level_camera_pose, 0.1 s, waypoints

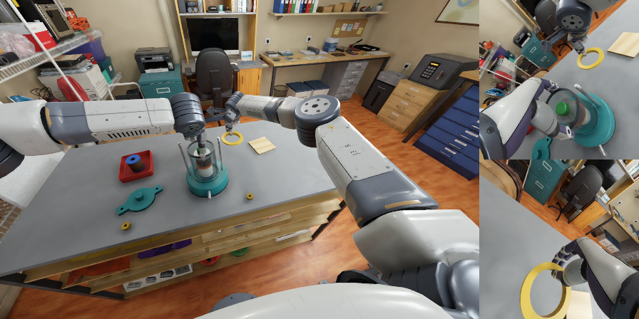R -49 479 677, 0 100 0, -22 0 97, 8, tips 14 35 125, 24 57 126, 6 58 126, -10 43 56, -22 42 51. L -136 378 435, -4 100 0, 23 1 -97, 92, tips 15 6 124, 24 -101 125, 6 -101 126, -10 -43 56, -22 -42 51. Base. Camera 568, 0 71 70, 100 0 0
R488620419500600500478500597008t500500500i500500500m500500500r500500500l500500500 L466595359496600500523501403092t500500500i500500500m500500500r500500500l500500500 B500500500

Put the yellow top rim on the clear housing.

R487606418500600500478500597000t502514496i498494498m500493496 L466595359496600501523502403096t500503500i500496499m500496500l501500500
